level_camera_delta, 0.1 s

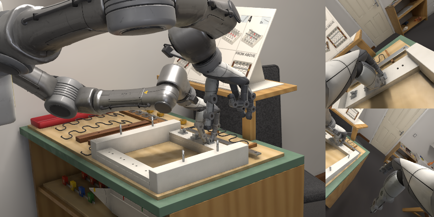R 127 355 1186, 0 100 0, 81 0 58, 104, tips 9 -10 133, 26 112 135, 7 113 135, -11 43 72. L 115 532 1574, 4 100 3, -80 5 -60, 2, tips 16 -37 133, 18 -62 135, 7 -49 68, -11 -46 61. Base. Camera 592, -1 26 96, 100 5 0

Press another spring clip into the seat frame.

R502501501500500500500t500500500r500500501 L499517500500500502498t503472488i505529486m500500499r500500499 B500500500
